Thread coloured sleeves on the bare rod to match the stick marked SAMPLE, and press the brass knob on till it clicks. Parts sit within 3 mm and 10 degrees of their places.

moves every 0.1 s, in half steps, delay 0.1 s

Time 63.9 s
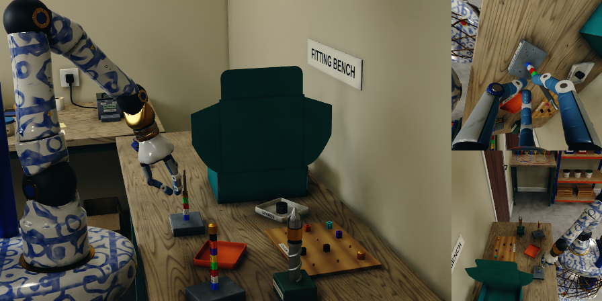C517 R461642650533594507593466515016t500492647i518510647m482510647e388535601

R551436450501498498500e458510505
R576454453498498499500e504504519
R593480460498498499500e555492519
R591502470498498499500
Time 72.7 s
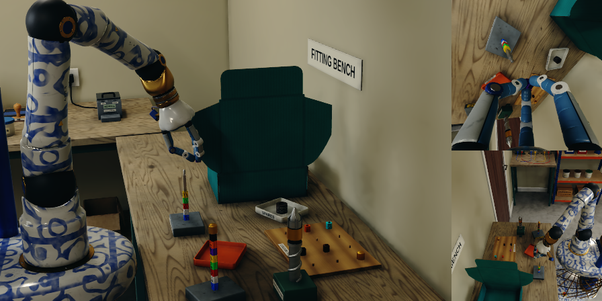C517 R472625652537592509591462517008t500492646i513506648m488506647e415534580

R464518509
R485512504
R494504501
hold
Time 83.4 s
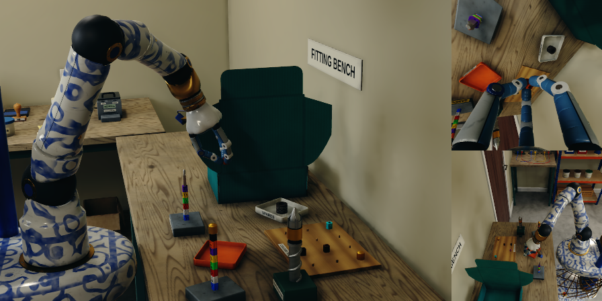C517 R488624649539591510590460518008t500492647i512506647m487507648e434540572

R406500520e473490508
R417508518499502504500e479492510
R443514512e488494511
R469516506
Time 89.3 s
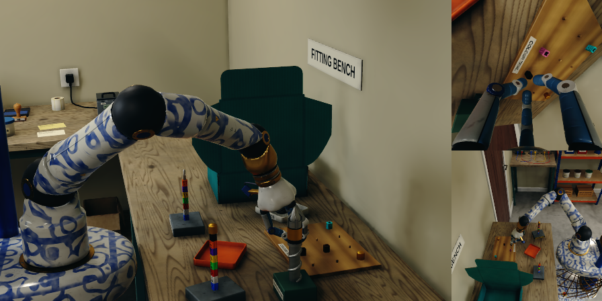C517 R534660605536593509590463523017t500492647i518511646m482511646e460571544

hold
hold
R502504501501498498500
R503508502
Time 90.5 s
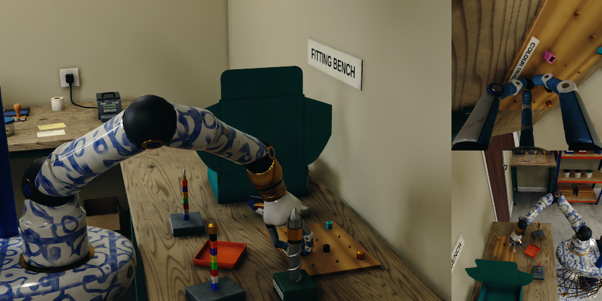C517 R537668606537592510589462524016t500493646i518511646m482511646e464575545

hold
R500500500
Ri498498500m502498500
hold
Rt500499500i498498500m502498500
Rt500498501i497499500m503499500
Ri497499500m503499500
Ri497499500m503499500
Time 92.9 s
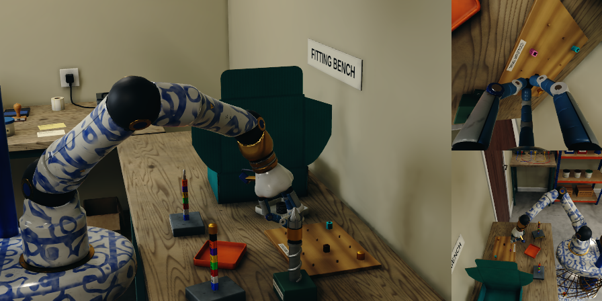C517 R530647611538592510589460523008t500492647i513507649m488507648e453562547

R426436551502502497500
R421444555502502497500e452454523
R417452557501502498500e456458525
R416458558500502500500e461462529
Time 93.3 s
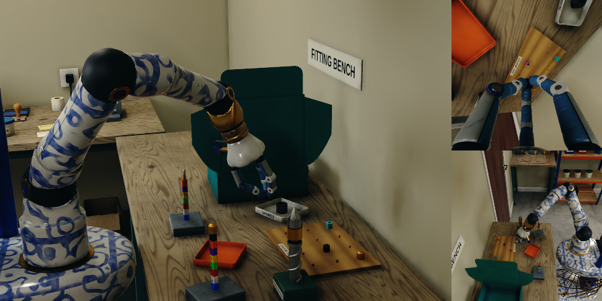C517 R514634621541590511588457521008t500492647i513507649m488507648e442551552

R413464559501502503500e467468531
R412470563501502506500e473472532
R412474563500502507500e479476534
R410478564500502507500e482478536
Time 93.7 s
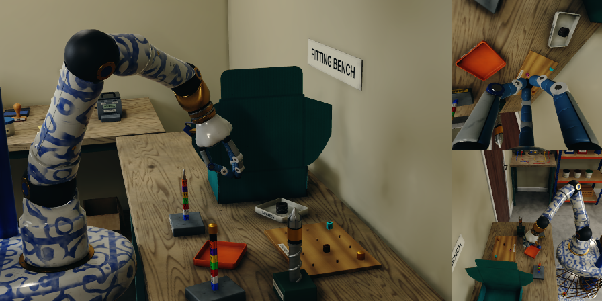C517 R496627634540591510589459520008t500492647i513507649m488507648e436544559

R410482564501502506500e484480540
R410488564501502506500e484480545
R415498560499502504500e481482548
R425508553e481484548
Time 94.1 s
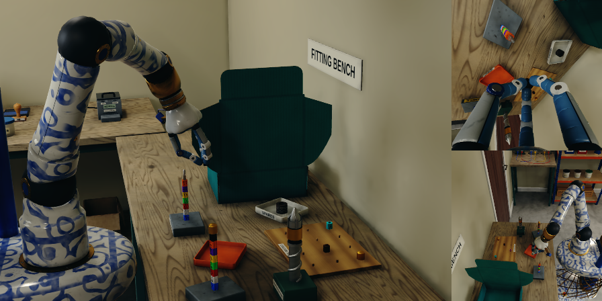C517 R477624647537592509591462518008t500492647i513507649m488507648e431540569

R449514535
R472516519
R490512508
R498504503502500501500
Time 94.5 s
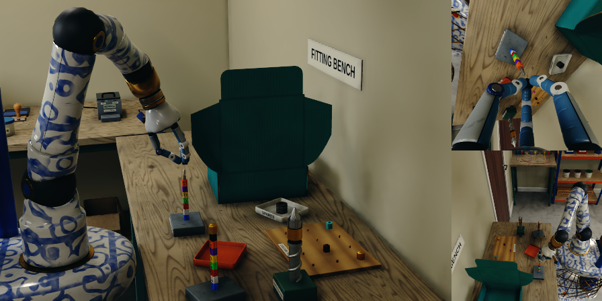C517 R467627653537593508591462518008t500492647i513507649m488507648e428538575

hold
hold
R499506497502500504500
R501512496504498505500
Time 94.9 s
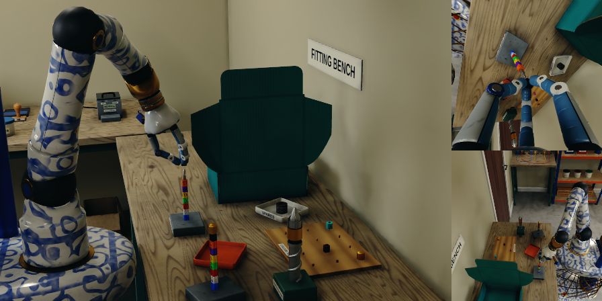C517 R467627654536593509591463518008t500492647i513507649m488507648e429538574

R502516497
R500518500502500501500
R499518502
R500518500
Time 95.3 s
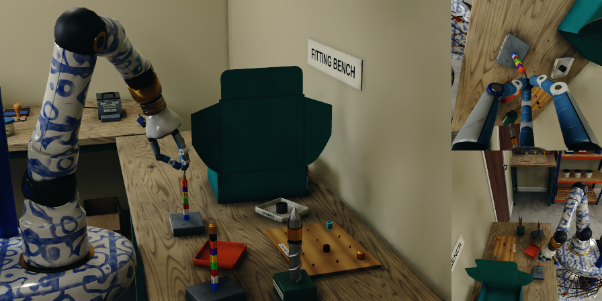C517 R467631653534593511592465518008t500492647i513507649m488507648e429538575

R501518498e502500508
R500518500e504500508
R500518500
R500516500
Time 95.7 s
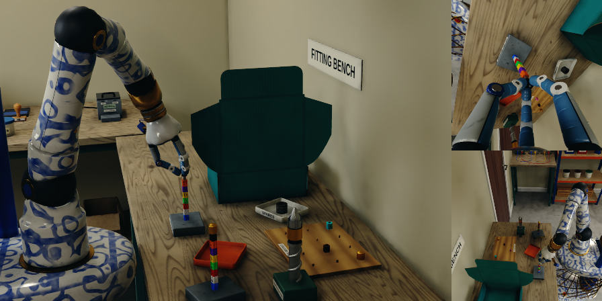C517 R467635653534593511592465518008t500492647i513507649m488507648e429537577

hold
hold
R500500500
hold
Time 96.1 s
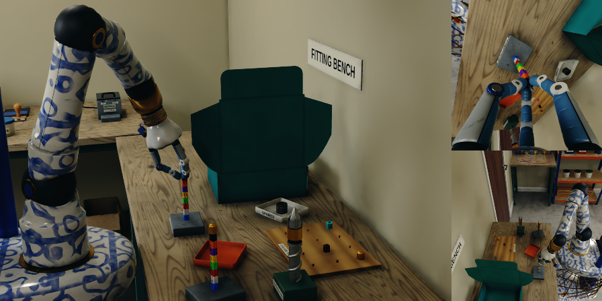C517 R467636653534593511592465518008t500492647i513506649m488507648e429537578

Ri503502500m497501500
hold
Rm498502500
Ri503502500m498502500
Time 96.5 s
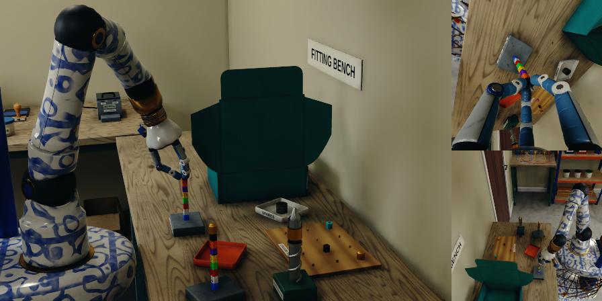C517 R467636653534593511592465518012t500492647i515508649m485508648e429537578

Ri501501500m497502500
hold
hold
Ri500499500
hold
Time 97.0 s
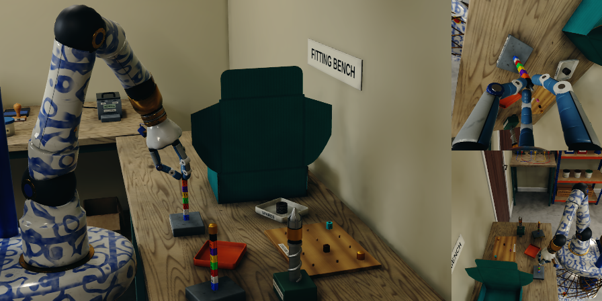C517 R467636653534593511592465518015t500492647i516509649m483509648e429537578

hold
R488496496t500491500i499500498m502499499
R475492495t500488500i501502498m500501499
R464488489
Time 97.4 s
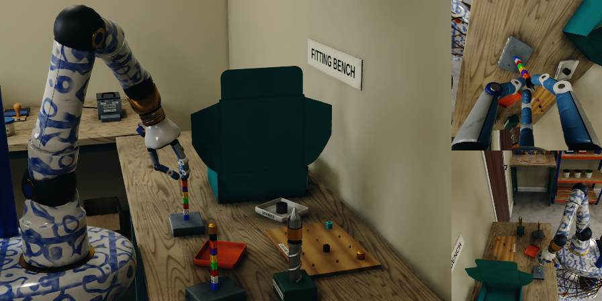C517 R464636653534593511592464518018t500485647i516508647m484509647e428537577

R466486482m499501499
R494488469
R530492457499502502500e525520447
R565498448498502503500e529524447
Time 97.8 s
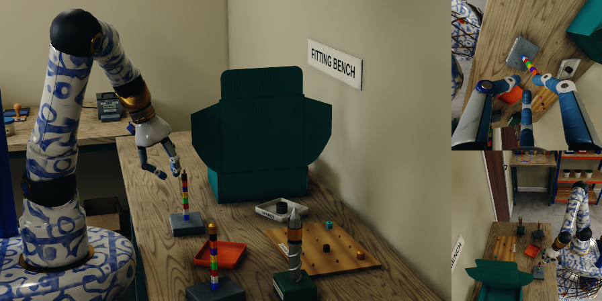C517 R462633648534593511592464517024t500480647i517510647m483510646e428538571

R585502444498502503500e527522453
R594506446498502503500e525520464
R599508449498504503500e528520471
R600510450e530524477
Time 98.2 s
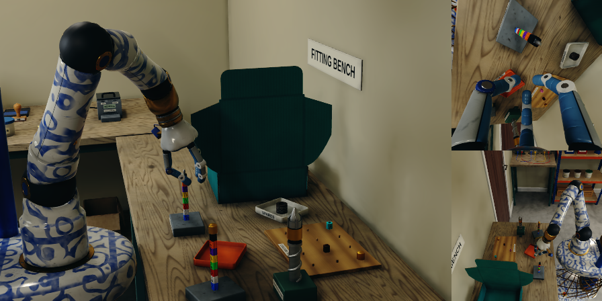C517 R482634636531595509593468516024t500480647i517510647m483510646e436545559

R600512450499504502500e535526481
R602512451499504502500e541530482
R602512454496504502500e546532486
R602514454496504502500
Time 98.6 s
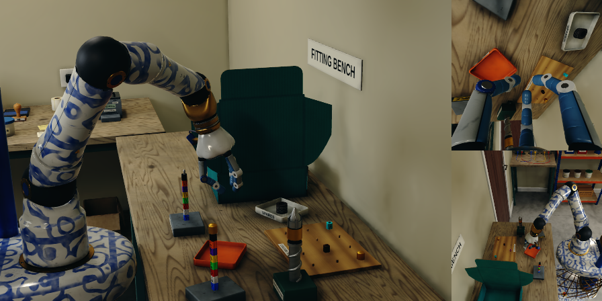C517 R503637625529596507595471514024t500480647i517510647m483510646e445551554

R602516454499504502500
R604516455499504502500
R603518457497504501500
R602520458496504502500
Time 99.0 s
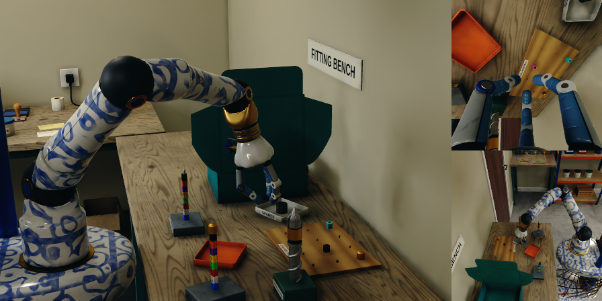C517 R525641616526596506596473512024t500480647i517510647m483510646e456561553

R602520458498504503500
R603522460499504502500
R603524460498504499500
R602528461498504499500
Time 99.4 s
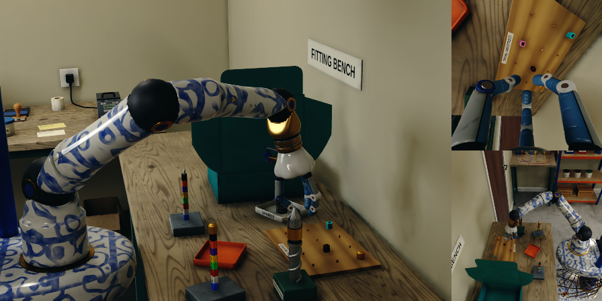C517 R546646607523597504597476509024t500480647i517510647m483510646e467572555

R599532462497504501500
R590536468
R579538474498502499500
R553534483
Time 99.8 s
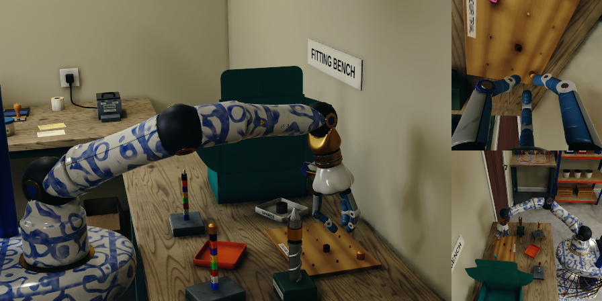C517 R564654600521598503597478508024t500480647i517510647m483510646e478586562

R529526493
R513512499
R504504501
hold
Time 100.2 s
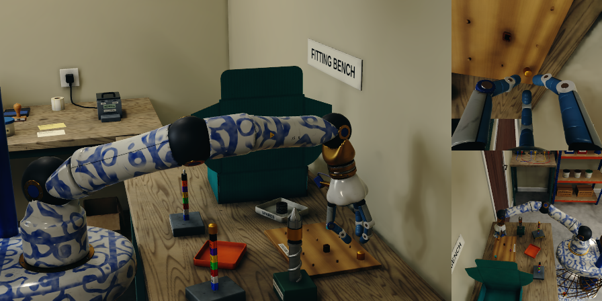C517 R568658599522597502597478508024t500480647i517510647m483510646e480590564

hold
hold
hold
R502504501
R503510502
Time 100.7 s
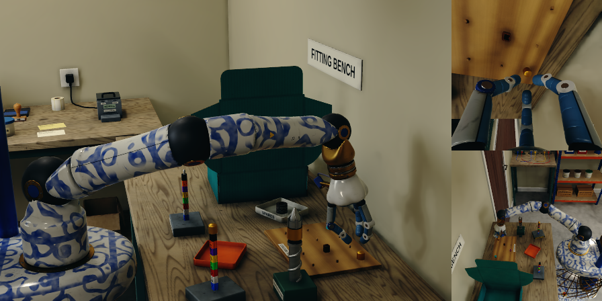C517 R568658599523597502597477508024t500480647i517510647m483510646e480590564

R507520505
R507530505
R508534506
R508534503
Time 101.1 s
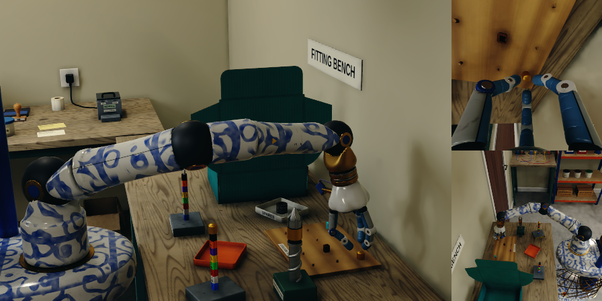C517 R570664600522597502597477508024t500480647i517510647m483510646e482594565

R506526502
R503516499
hold
R500502500
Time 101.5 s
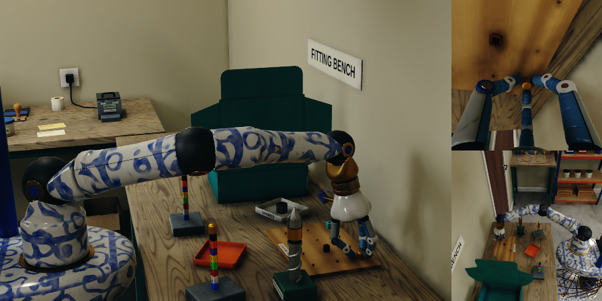C517 R571668600523597502597477508024t500480647i517510647m483510646e482596566

hold
hold
Rt500503500i497498500m502498500
Rt500505500i496497500m504498500
Rt500505500m504498500
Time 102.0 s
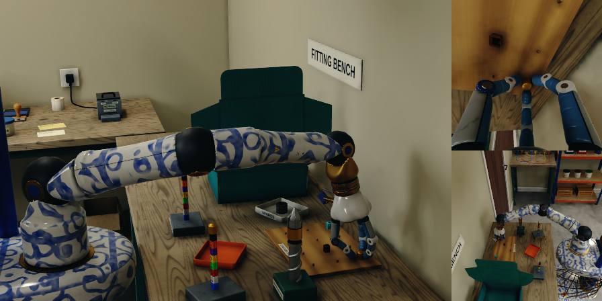C517 R571668600523597502597477508021t500481647i516509647m483510646e482596566

Rt500505500i496497500m504498500
Rt500505500i495498500m504497500
Rt500500499i498499500m499500500
Rt500505497i494497496m507496496
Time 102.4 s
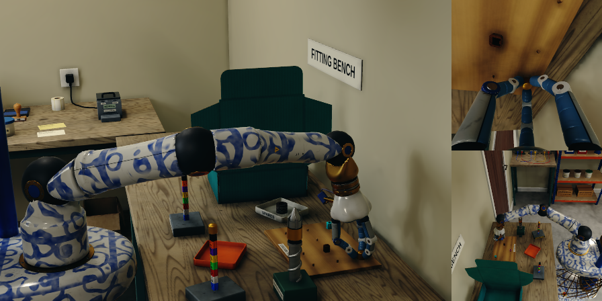C517 R571668600523597502597477508014t500485647i513507648m486509647e482596566

Rt500510494i488493492m513492492
Ri489494493
Rt500509496m512493494
hold
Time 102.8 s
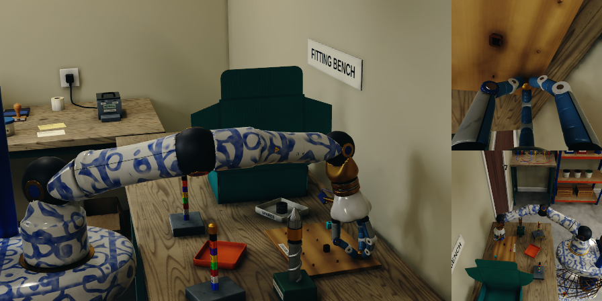C517 R571668600523597502597477508012t500486646i511506646m487508646e482596566

hold
R500488500
R499472502
R492450504500496500500
R482430509500494500500
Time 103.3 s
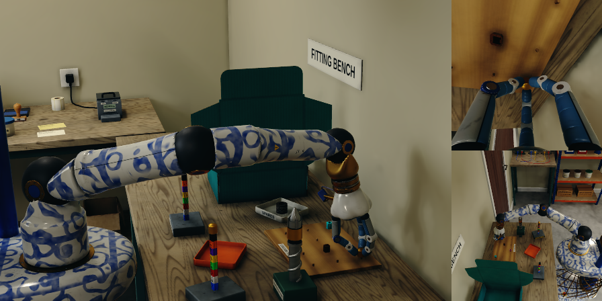C517 R570664600523597502597477508012t500486646i511506646m487508646e482593566

R460418519500490500500
R442416531499486497500t500509496i490494494m513493493
R428422538501484496500t500510495i488493493m514492492
R417432542502482494500t500512494i487492492m516491491
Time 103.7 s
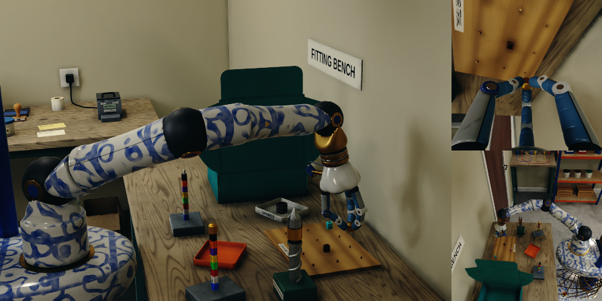C517 R561647605524597504596475516012t500486646i511506646m487508646e474580561

R410444545503482492500i486492491m516491490
R407452547502480489500
R404458551504478491500
R401462551505478493500e447456475
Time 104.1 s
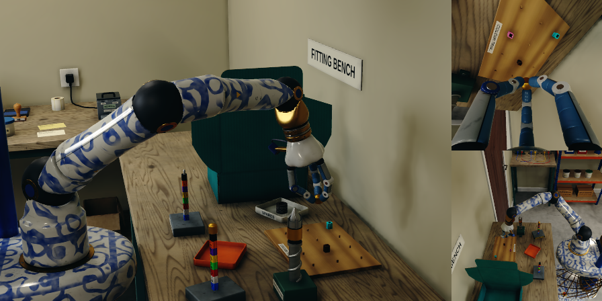C517 R543636615531595509590468528011t500486646i511506646m487507646e462566554

R401466551504478498500e456466482
R403468552501476503500
R402472554498476506500
R402476554498478511500
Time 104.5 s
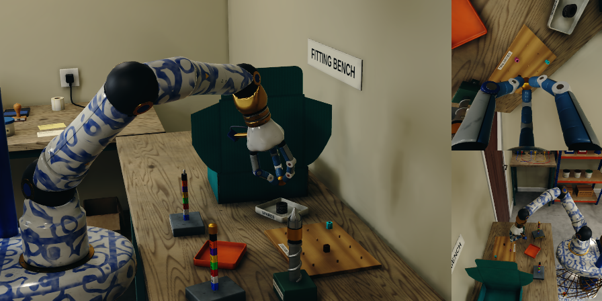C517 R522628626531594515584466542011t500486646i511506646m487507646e453558552

R401478555495478514500
R403480557493478517500e501490523
R403484557491478516500e506492526
R401488555491480516500e506490531
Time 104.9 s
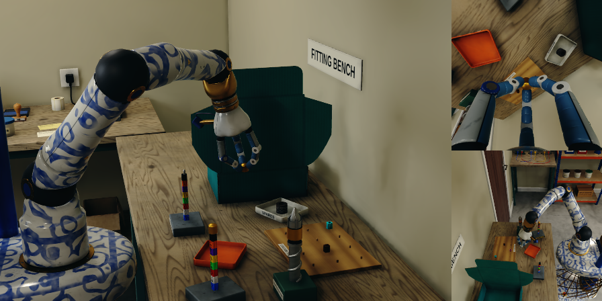C517 R501624637520597514579475556011t500486646i511506646m487507646e451555556

R398492556494482513500e502486536
R401494555495482511500e499486536
R408502553497486508500e499486536
R417508547498488506500e499488533
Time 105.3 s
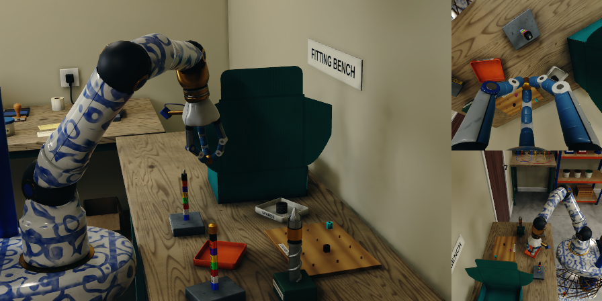C517 R480623648511599511572484567011t500486646i511506646m487507646e451551564

R440514534499492504500e502494526
R468516519e504498515
R487510508502498501500t500511495i488494494m513492493
Rt500509496i491496495m511494494
